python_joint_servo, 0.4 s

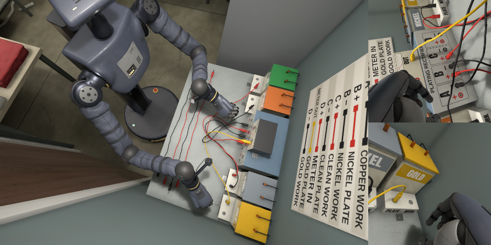R joints 40 25 -16 88 0 -81 35, 681 -360 118, 18 -16 -97, 87 -44 23, 12, tips 15 28 124, 15 65 125, 6 44 74, -10 40 66, -21 39 60. L joints 45 13 -51 106 -7 -85 -15, 619 67 166, 60 56 -57, -69 73 0, 11, tips 15 -29 124, 15 -66 125, 6 -44 74, -10 -40 66, -21 -39 59. Torso joints 663. Base. Camera 573 -275 975, -17 20 -97, 88 48 -5
right.servo_j([0.695, 0.440, -0.281, 1.529, 0.007, -1.418, 0.610])
right.gripper.move(0.012)
right.move_thumb(0.015, 0.028, 0.124)
right.move_index(0.015, 0.065, 0.125)
right.move_middle(0.006, 0.044, 0.074)
right.move_ring(-0.010, 0.040, 0.066)
right.move_little(-0.021, 0.039, 0.060)
left.servo_j([0.789, 0.220, -0.884, 1.846, -0.114, -1.490, -0.261])
left.gripper.move(0.011)
left.move_thumb(0.015, -0.029, 0.124)
left.move_index(0.015, -0.066, 0.125)
left.move_middle(0.006, -0.044, 0.074)
left.move_ring(-0.010, -0.040, 0.066)
left.move_little(-0.021, -0.039, 0.059)
torso.move(0.663)
base.move(0.000, 0.000, 0.000)

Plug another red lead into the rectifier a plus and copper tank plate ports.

right.servo_j([0.682, 0.507, -0.376, 1.631, -0.004, -1.488, 0.449])
right.move_little(-0.021, 0.039, 0.059)
left.servo_j([0.705, 0.254, -0.886, 1.922, -0.262, -1.645, -0.159])
left.move_index(0.014, -0.066, 0.125)
left.move_ring(-0.010, -0.041, 0.066)
